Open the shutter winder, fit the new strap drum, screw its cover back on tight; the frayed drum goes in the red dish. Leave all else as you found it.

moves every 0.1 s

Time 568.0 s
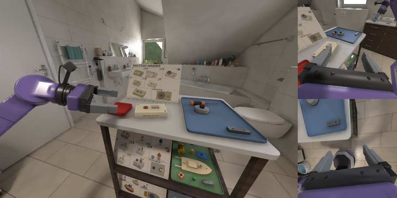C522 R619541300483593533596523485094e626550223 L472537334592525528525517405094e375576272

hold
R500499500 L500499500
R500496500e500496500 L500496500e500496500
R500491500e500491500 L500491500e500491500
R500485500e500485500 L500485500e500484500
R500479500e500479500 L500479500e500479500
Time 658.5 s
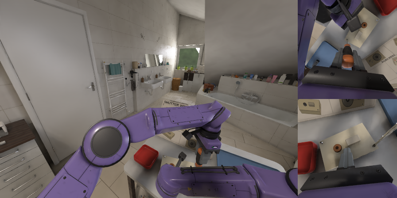C522 R537637335534573559586501449000e597575284 L556600326500600501498499600029e478546297

L501503503500445500500
hold
hold
L501503503
hold
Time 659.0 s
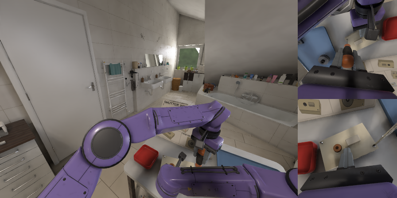C522 R537637335534573559586501449000e597575284 L556600326499600500443499582029e479546296

L499503503500499499500
hold
hold
hold
L501503503
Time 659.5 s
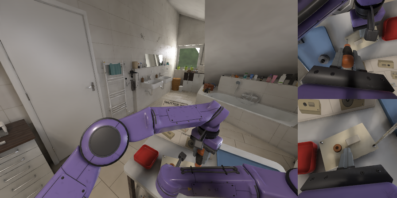C522 R537637335534573559586501449000e597575284 L556600326500600500442500582029e477545296

L502501503500502501500
L503498503500507501500
L501496503500522500500
L502496503500544500500
L501498502500564499500
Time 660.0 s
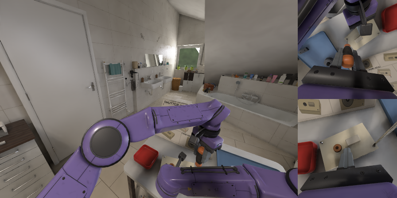C522 R537637335534573559586501449000e597575284 L556599326500600500468500595029e478545296

L502500501500575500500
L502501501500578500500
L501501501500579500500
L502501501500580501500
L502501500500580501500e501501500
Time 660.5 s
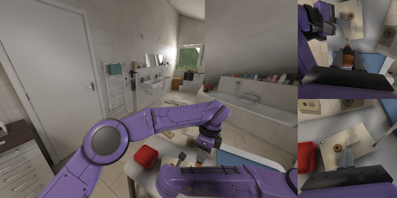C522 R537637335534573559586501449000e597575284 L556599326500600500570500572029e478547298

L502501500500580501500
L500501500500580500500
L500500501499580500500
L499501502499580500500
L499501502499580500500
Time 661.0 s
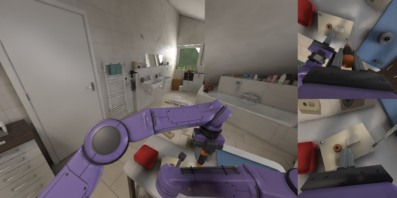C522 R537637335534573559586501449000e597575284 L556599326500600500598500479029e478548298

L499501500500580500500
L499501501500580500500
L499501501500580500500
L499501503499579500500
L499501504499579500500
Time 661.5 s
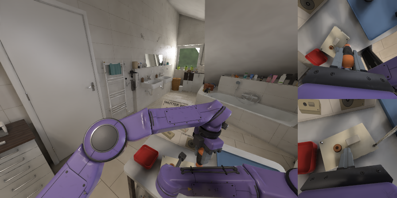C522 R537637335534573559586501449000e597575284 L556599325500600500513500401029e476549300

L499501504499580500500
L499500503500580500500e500499499
L500501503500575500500
L500501503500564500500
L502503502500547501500
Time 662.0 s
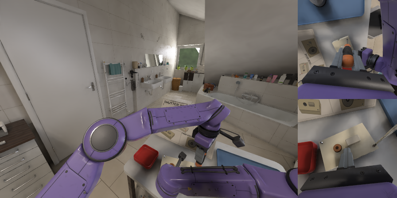C522 R537637335534573559586501449000e597575284 L555599326500600500421500438029e476549300

L501506502500527501500
L500507501500499500500
L500506501500467500500
L501504501500442500500
L501503501499428500500
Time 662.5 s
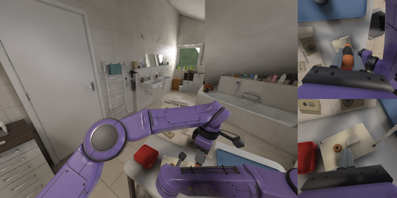C522 R537637335534573559586500449000e597575284 L556600326500600501438501422029e476549300

L502503501499423500500
L502503502499422500500
L503503500500421500500
L503503501500421500500e502497497
L502503501500421499500
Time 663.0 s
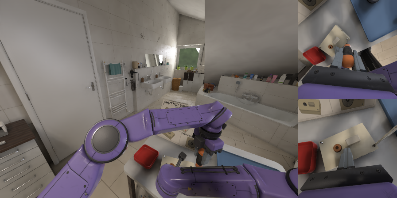C522 R537637335534573559586500449000e597575284 L556600325499600501530501405029e477549300

L502503503499421499500
L502503503499421499500
L502503503499421499500
L502503502500421499500
L502503502500421499500
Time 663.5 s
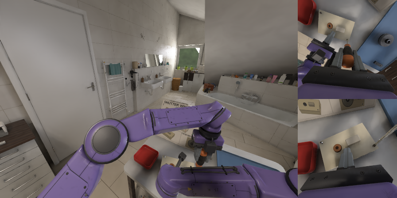C522 R537637335534573559586500449000e597575284 L556600326500600501600500494029e477548299

L502503503500421499500e503497496
L502503504499421499500
L502503505499421499500
L503503504500421500500
L502503504500421500500
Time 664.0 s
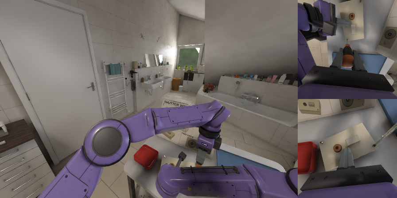C522 R537637335535573559586500449000e597575284 L556600326499600500551500586029e478547297

L501503504500421500500
L500503504500421499500
L500503502501421499500
L501503502501434500500
L501503503500458500500
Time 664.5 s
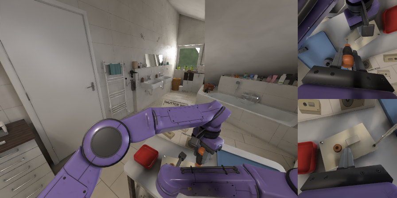C522 R537637335534573559586501449000e597575284 L556600326499600500451499587029e478546296

L501503504
L500503503500494499500
hold
hold
hold
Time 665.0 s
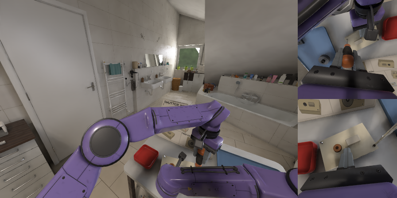C522 R537637335534573559586501449000e597575284 L556600326500600500443500582029e478546297

L501499503500504500500
L501496503500513500500
L502496503500533500500
L502497502500555500500
L501499501500571500500
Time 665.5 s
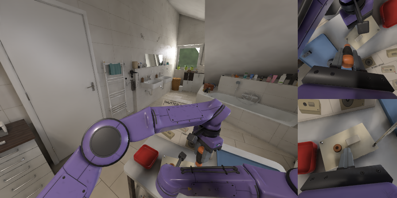C522 R537637335534573559586501449000e597575284 L556598326500600501479500598029e478546296

L502501501500577501500e501502501
L502501501500579501500
L502501501500579501500
L501501502499580500500
L500500502499580500500
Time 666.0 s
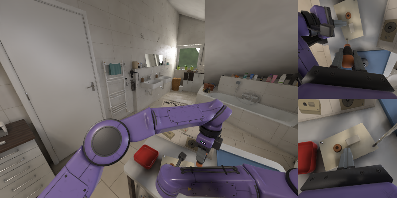C522 R537637335534573559586501449000e597575284 L556599326500600500578500562029e478547297

L500501502499580500500
L500501501500580500500
L500501501500580500500
L500501500500580500500
L499501501500580500500
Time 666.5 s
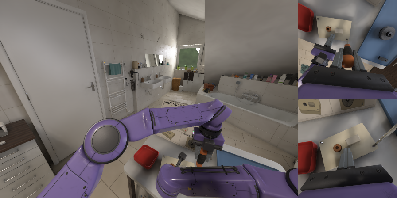C522 R537637335534573559586501449000e597575284 L556599326500600501594500467029e477548299

L499501501500580500500e498499501
L499501503499580500500
L499501504499580500500
L500501503499580500500
L500501502500580500500
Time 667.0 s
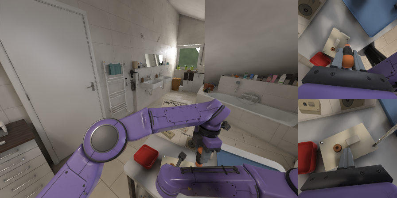C522 R537637335534573559586501449000e597575284 L556598326500600500500500400029e476548299

L500501502500580500500
L499501503500578500500
L501501503499569501500
L501502502500557501500
L502505502500537501500
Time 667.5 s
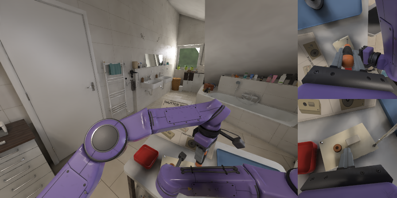C522 R537637335534573559586501449000e597575284 L556599326500600500417500444029e476549300

L500507502500515500500
L500506503499482500500
L500504501500453500500e498499500
L501503501500433500500e500497498
L501503501500424500500
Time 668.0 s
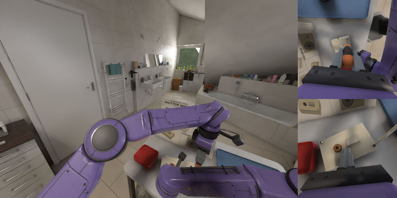C522 R537637335534573559586501449000e597575284 L556600326500600501446500416029e476550301

L502503501500422500500
L502503501500421500500
L502503501500421500500
L503503502500421500500
L501503501500421499500
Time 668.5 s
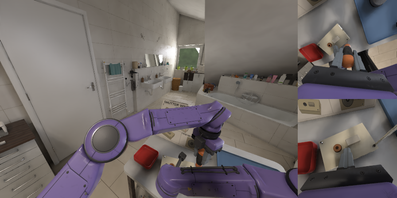C522 R537637335534573559586501449000e597575284 L556600326499600501550501413029e477549300

L502503502500421499500e501497497
L502503502500421499500
L501503504499421499500
L503503504499421500500
L503503503500421500500
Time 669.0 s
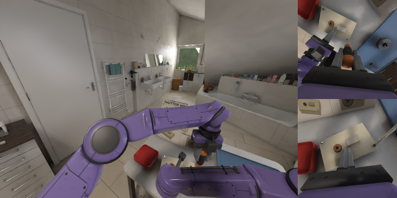C522 R537637335534573559586501449000e597575284 L556600326500600500600500494029e477548299

L502503503500421500500
L501503504500421500500
L500503504500421499500
L500503504500421499500
L501503504500421500500e500495496
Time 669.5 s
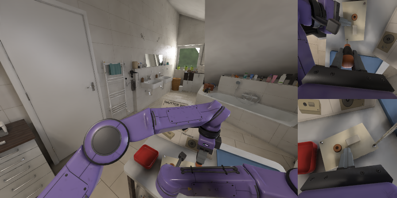C522 R537637335534573559586501449000e597575284 L556600326500600500541500591029e478547298

L500503503500421500500
L500503503500421500500
L500503502501425500500
L500503503500446500500
L501503503500470500500
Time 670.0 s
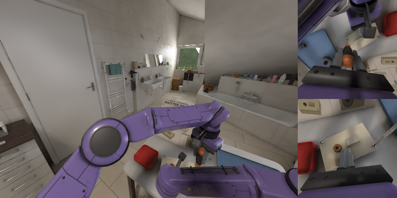C522 R537637335534573559586501449000e597575284 L556600326500600500447500585029e478546297

hold
hold
L501503503500499500500
hold
L501500503
L501495503
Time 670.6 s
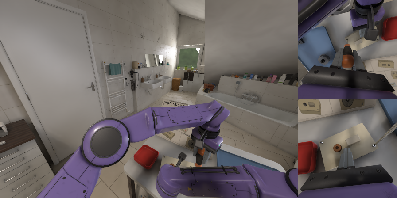C522 R537637335534573559586501449000e597575284 L556600326500600500443500582029e478546296

L499490509500506500500
L496485520500517500500
L487481534500531500500
L476476545500545500500
R502505500498500500500 L463473549501554500500
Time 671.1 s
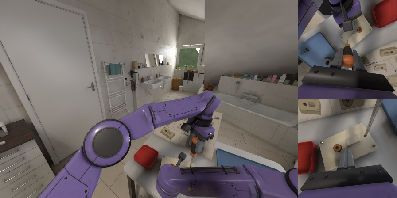C522 R537637335534573559586501449000e597575284 L551593336500600500474500597029e478546297

R501496500499500500500 L451472547502558500500
R501486501498496499510 L441474537505557501500
R502477502498488499507 L433476525508554501500
R503476503497477498500 L430478513510551502500
R504483504495468498500 L426481502512549502500
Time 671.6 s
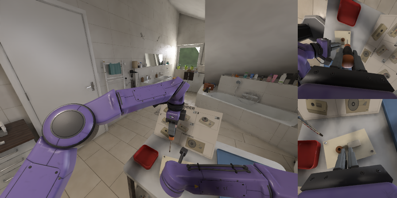C522 R537631335526575561593498463010e601572280 L526582348502600509549491587029e458539299

R505493506493462497505 L427485497512546504500e416479487
R507498507492459497500 L427488492513544505500e415485481
R506500506492458497509 L426491488513542506500e418492476
R506499505493458498500 L426493484513540507500e418500472
R506500503493458498506 L427494482512539508500e421507468
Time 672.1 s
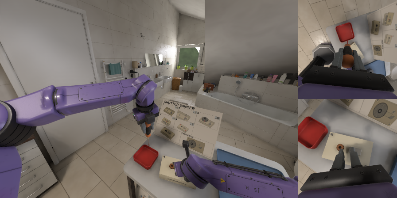C522 R540630338495581559598492519028e616576269 L496578344505597525590484541029e423533292

R507499503493458498500 L427496479512538509500e424516467
R508500503492458498505 L429498477511537510500e425530470
R508499504492459498500 L430499474510536511500e428544474
R508500503492459497506 L438501475509533511500e439550480
R508499502493458497500 L449501479507526509500e454546484
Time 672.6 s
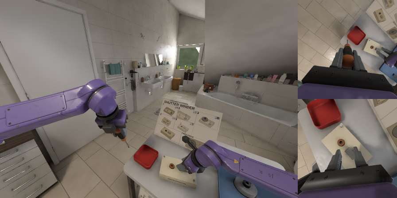C522 R542629339471587541575494566038e622578262 L471577336508593536600493494029e393546280

R509499501493459497505 L466502485505518507500e471533490
R510499501493462498500 L482501491
R509501500494468499500
R507504500496476499500
R504505500497485499500
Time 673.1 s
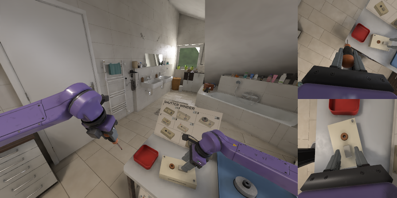C522 R546630339459590514532499595043e620578264 L462577332508592538598500479029e385554277

R501504500499492499500
hold
hold
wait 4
L500498498
L499498498
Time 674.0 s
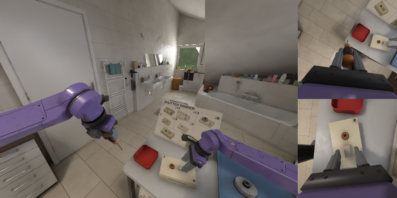C522 R546631339459591512527500596043e619578265 L462577332509592538598500479029e385554277

hold
hold
hold
R497508500
R494515501
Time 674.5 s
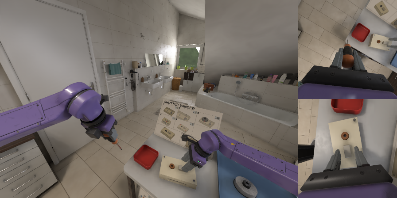C522 R546632339459591512527500596043e619579266 L462577331509592538598500479029e385554277

R491520501
R491519502
R494513501
hold
hold
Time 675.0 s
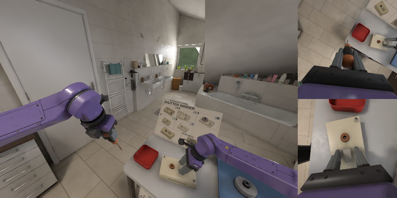C522 R543637340460591512527500596043e618581267 L462577331509592538598500479029e385554277

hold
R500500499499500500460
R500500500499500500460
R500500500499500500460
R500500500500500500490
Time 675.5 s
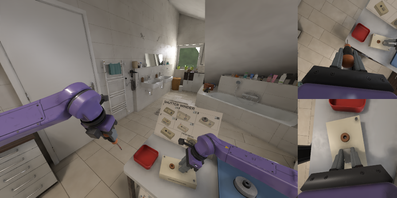C522 R543637340459591511527500596023e617581268 L462577331509592538598500479029e385554277

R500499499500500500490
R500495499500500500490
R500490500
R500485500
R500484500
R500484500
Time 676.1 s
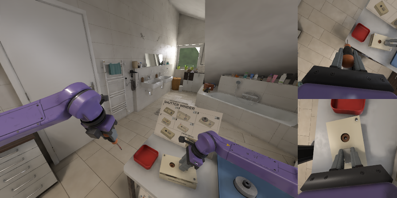C522 R543633340459591511527501596024e617579267 L462577331509592538598500479029e385554277

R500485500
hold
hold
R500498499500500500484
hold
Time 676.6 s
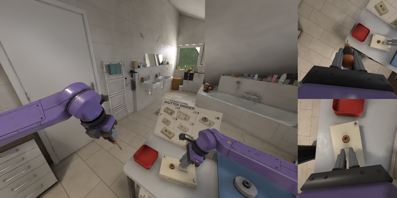C522 R543630340459591511527501596000e617578267 L462577331509592538598500479029e385554277

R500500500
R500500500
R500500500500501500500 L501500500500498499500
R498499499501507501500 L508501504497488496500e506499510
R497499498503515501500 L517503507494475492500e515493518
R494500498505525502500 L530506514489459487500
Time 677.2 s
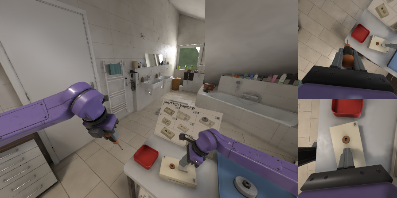C522 R543630339460590514533500594000e618578267 L464577332508593537599496489029e387554279

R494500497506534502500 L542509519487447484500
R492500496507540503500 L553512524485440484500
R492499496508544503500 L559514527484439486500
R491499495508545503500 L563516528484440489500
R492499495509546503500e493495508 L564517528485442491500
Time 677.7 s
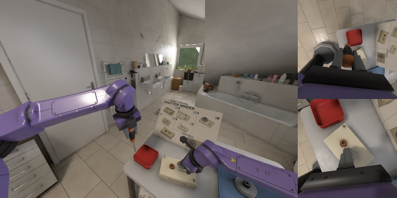C522 R540630338470587539572494569000e621576263 L481581341504597523580483557029e407546295

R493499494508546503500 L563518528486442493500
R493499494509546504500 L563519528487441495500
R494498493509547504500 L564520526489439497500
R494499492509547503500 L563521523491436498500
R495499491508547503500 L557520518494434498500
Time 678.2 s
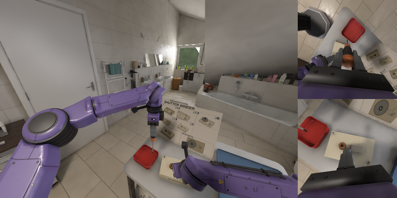C522 R537630335502580560600494504000e613573271 L509590353500600503500497600029e438547307

R495500491508545502500 L550518514497436499500
R497506493507541502500 L536514509499446499500
R498513496506534502500 L523509506500459499500
R501519501504523501500 L512505502501476499500
R503520504
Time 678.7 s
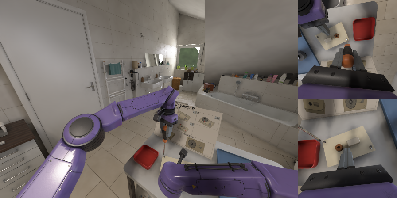C522 R536633333532575558588500452000e597570281 L523596357500600500435500576029e455553309

R503514503
R502507502500501500500 L500499500500499500500
R501502500
hold
hold
